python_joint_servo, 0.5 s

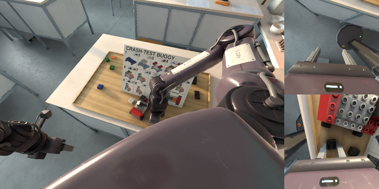R joints 81 57 -123 129 -59 -28 108, 269 -209 34, 0 0 -100, 74 -67 0, 31. L joints 117 59 -129 136 -70 -1 -57, 330 224 168, 0 0 -100, -63 -78 0, 74. Torso joints 885. Base. Head -30 59. Camera 113 -34 681, 44 -26 -86, -51 -86 0
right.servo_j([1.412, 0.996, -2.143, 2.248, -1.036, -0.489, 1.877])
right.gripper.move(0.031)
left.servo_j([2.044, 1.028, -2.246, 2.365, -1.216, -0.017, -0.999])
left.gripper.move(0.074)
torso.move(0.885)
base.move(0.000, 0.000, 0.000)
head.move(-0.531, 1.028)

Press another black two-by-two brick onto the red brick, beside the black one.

right.servo_j([1.536, 1.058, -2.050, 2.339, -1.197, -0.357, 2.005])
right.gripper.move(0.019)
